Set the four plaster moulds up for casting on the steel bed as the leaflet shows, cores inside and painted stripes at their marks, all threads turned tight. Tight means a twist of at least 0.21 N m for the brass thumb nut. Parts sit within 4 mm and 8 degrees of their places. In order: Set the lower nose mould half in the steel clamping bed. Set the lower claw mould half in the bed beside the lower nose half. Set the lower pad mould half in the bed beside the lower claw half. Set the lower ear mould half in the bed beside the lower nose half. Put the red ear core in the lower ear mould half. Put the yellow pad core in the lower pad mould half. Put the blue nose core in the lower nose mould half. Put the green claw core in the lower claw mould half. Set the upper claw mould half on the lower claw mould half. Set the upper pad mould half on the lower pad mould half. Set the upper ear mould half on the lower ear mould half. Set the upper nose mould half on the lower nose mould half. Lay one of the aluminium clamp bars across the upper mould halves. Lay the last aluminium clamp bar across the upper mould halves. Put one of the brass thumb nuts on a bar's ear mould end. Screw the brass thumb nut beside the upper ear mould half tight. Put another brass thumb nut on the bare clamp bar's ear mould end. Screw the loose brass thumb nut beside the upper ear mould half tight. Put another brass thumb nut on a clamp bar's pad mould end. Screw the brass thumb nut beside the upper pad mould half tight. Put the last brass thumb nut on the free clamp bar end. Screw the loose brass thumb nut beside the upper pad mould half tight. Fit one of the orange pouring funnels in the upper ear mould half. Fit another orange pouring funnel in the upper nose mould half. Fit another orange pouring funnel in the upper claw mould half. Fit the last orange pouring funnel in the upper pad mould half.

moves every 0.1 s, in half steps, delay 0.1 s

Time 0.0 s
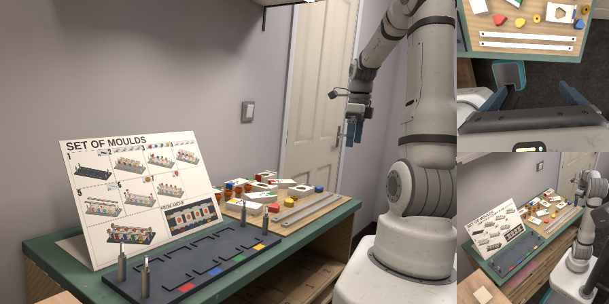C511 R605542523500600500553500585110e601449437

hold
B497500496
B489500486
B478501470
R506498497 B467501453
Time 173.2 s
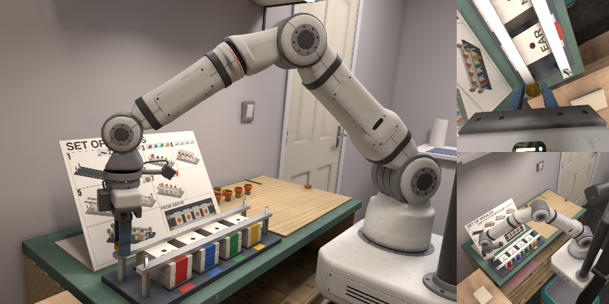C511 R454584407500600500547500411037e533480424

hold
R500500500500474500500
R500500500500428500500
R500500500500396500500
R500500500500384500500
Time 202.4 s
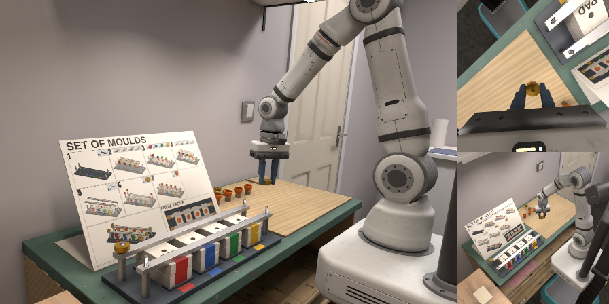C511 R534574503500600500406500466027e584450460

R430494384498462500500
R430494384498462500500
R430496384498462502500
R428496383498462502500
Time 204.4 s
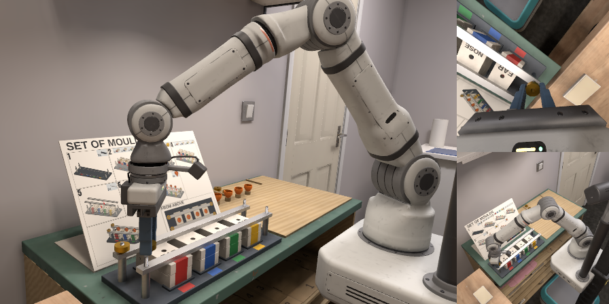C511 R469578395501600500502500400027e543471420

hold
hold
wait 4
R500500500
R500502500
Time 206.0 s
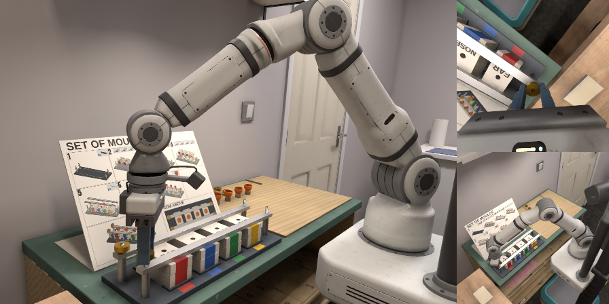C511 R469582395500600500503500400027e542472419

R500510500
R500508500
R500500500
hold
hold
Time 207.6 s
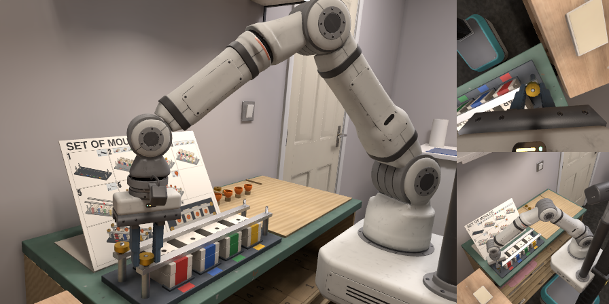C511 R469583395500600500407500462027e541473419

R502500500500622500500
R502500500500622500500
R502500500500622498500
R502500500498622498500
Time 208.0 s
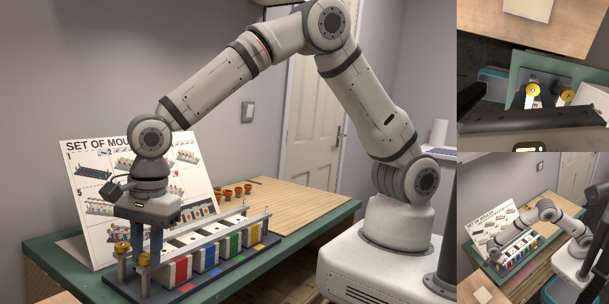C511 R469583395500600500412499547027e541473419

R502500500498622500500
R502500500500622500500
R500500500500622500500
R500500500498622500500
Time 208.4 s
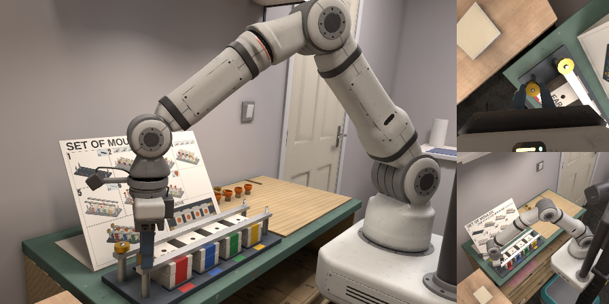C511 R469584395500600500480500598027e541473419

R500500500498622500500
R500500500500622500500
R500500500498622500500
R500500500498622500500
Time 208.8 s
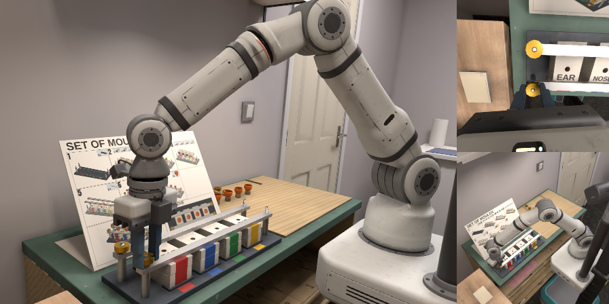C511 R469584395500600501563500578027e541473419

R500500500500622500500
R500500500500622500500
R500500500500622500500
R500500500500622500500
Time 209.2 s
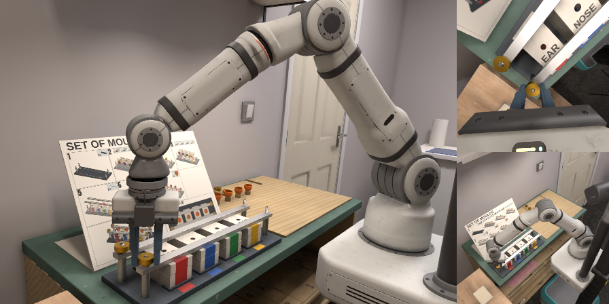C511 R469584395500600500600500501027e541473419

R500500500500622500500
R500500500500614500500
R500500500500574500500
hold
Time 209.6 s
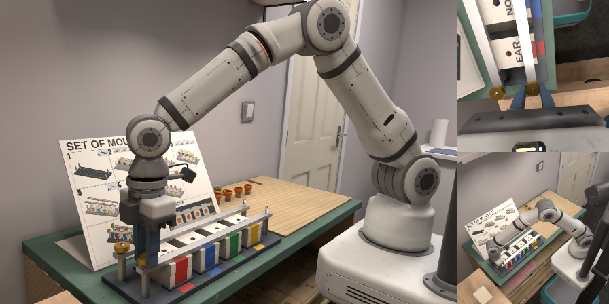C511 R469584395500600500566500425027e541473419

hold
R500500500500500500500
R500500500500500500510
hold
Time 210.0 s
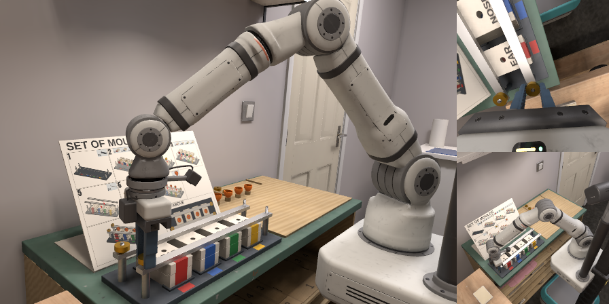C511 R469584395500600500556500417027e541473419

hold
hold
R500500500500492500500
R500500500500454500500
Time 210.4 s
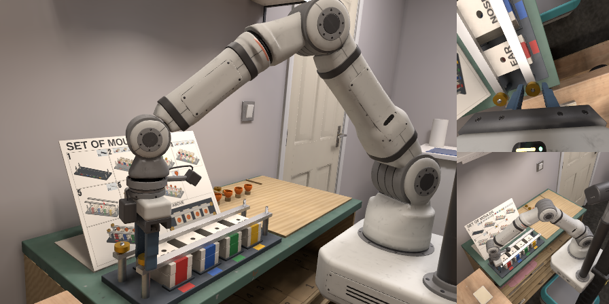C511 R468584395500600500556500417037e541473419

R502500500500412500500
R502498500500388500500
R500498500500384500500
R500500500500382500500
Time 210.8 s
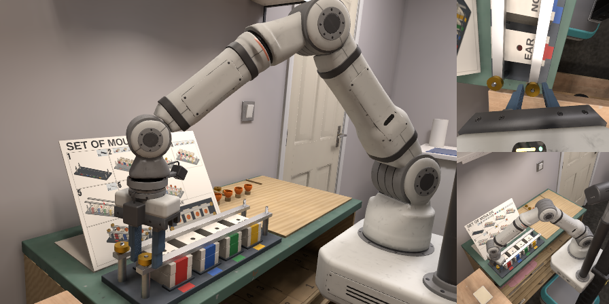C511 R469584395500600500594500467037e541473419

R500500500500382500500
R500500500500382500500
R500500500500384500500
R500500500500384500500
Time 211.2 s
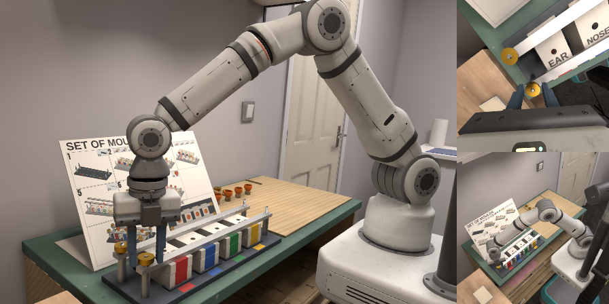C511 R469584395500600500587500549037e541473419

R500500500500384500500
R500498500500382500500
R500500500500382500500
R500500500500384500500
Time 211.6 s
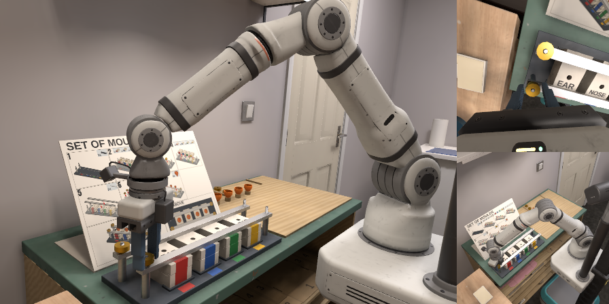C511 R469584395500600500521500598037e541473419

R500500502500384500500
R500498500500382500500
R500498500500382500500
R500500500500384500500
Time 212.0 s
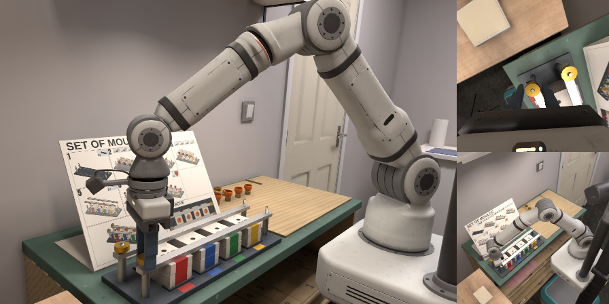C511 R469584395500600500441500581037e541473419

R500500500500384500500
R500500500500382500500
R500500500500382500500
R502500500500384500500
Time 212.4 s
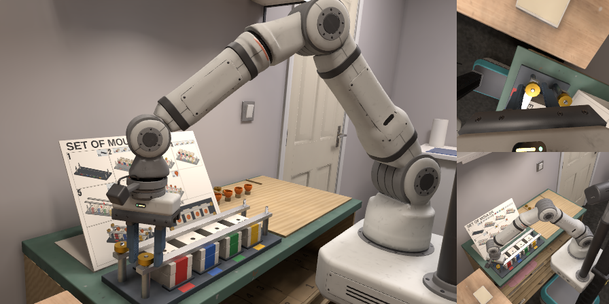C511 R469584395500600500400500510037e541473419

R500500500500384502500
R500500500500382502500
R500498500500382500500
R500498500500384500500
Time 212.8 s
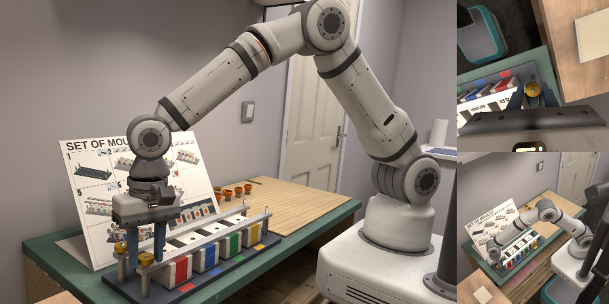C511 R469584395500600500427500432037e541473419

R500500500500392500500
R502500500500430500500
R500500500500472500500
hold
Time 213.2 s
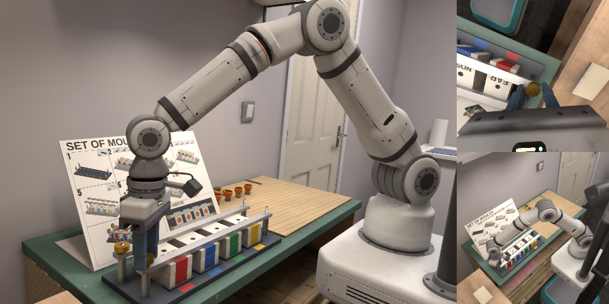C511 R469584395501600500480500402037e541473419

hold
R500500500500500500485
hold
hold
hold
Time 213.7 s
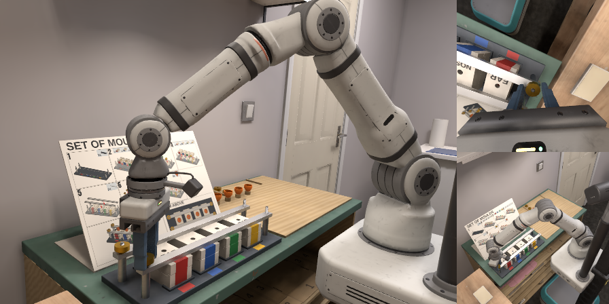C511 R468584395500600500481500402031e541473419

hold
hold
R502500500500508500494
R502500500500548500500
R502500500500590500500
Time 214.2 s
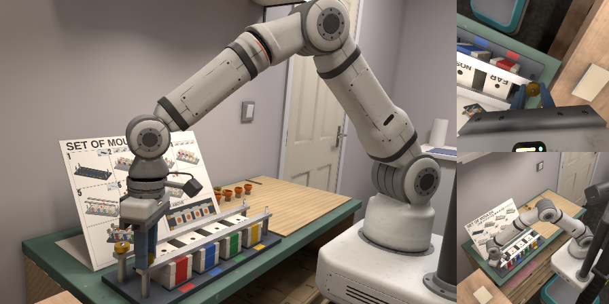C511 R468584395500600500479500402027e541473419

R502500500500612500500
R502500500500616500500
R502500500500618500500
R500500500500618500500
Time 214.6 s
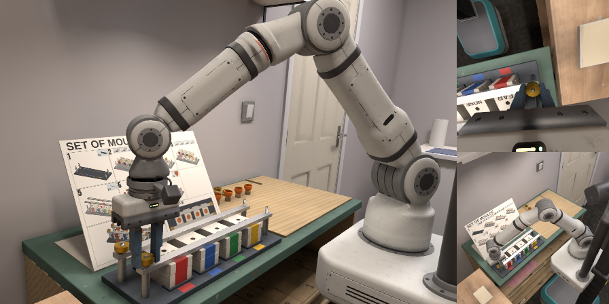C511 R469584395500600500420500440027e541473419

R500500500500618500500
R500500500500618500500
R500500500500616500500
R500500500500616500500
